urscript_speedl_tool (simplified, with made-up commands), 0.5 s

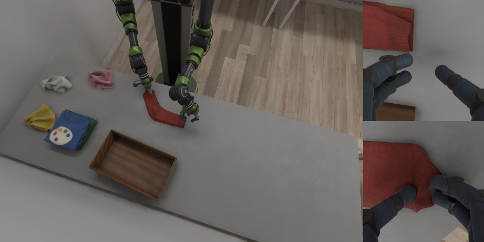R -218 1038 599, 0 100 0, -45 0 89, 18, tips 0 -18 145, 12 17 147, -12 18 146. L 49 953 354, -5 98 -17, 96 0 -27, 26, tips 0 22 146, 12 -21 147, -12 -21 147. Base. Camera 1835, 1 94 34, 100 -1 0

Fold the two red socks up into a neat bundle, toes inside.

right: speedl(in_tool([0.001, -0.014, 0.000, 0.00, 0.00, 0.00]), a=5)
right: rq_move(245)
right: set_thumb([0.000, 0.011, 0.001])
right: set_index([0.000, -0.013, 0.000])
right: set_middle([0.000, -0.010, 0.000])
left: speedl(in_tool([0.000, 0.000, 0.000, 0.00, 0.00, 0.00]), a=5)
left: rq_move(202)
left: set_thumb([0.000, 0.000, 0.000])
left: set_index([0.000, 0.000, 0.000])
left: set_middle([0.000, 0.000, 0.000])
set_base([0.000, 0.000, 0.000])
